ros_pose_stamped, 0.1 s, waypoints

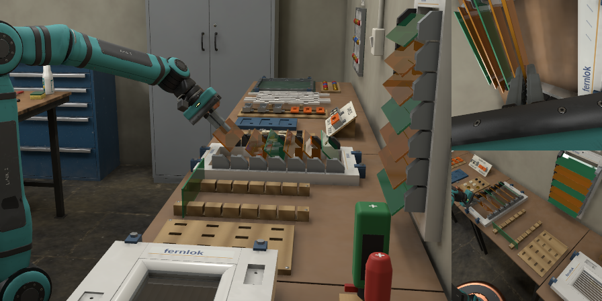R 636 271 111, 66 -25 -70, -67 21 -71, 4. Base. Camera 393 -1343 483, 14 96 -26, 99 -15 -1
pose: {position: {x: 0.6361, y: 0.2714, z: 0.1109}, orientation: {x: -0.540, y: 0.749, z: -0.322, w: 0.211}}
gripper: {position: 0.0035}
base: {forward: 0.0000, left: 0.0000, turn_left: 0.000}

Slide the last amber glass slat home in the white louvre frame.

pose: {position: {x: 0.6414, y: 0.2732, z: 0.1069}, orientation: {x: -0.542, y: 0.749, z: -0.319, w: 0.210}}
gripper: {position: 0.0000}
base: {forward: 0.0006, left: 0.0001, turn_left: 0.000}
